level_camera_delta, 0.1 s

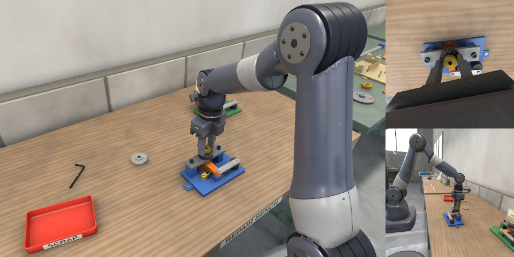R 71 548 642, 0 100 -1, 65 0 76, 35. Base. Camera 641, 3 59 80, 100 -5 0

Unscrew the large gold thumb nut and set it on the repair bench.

R501500500500486500465 B500500500
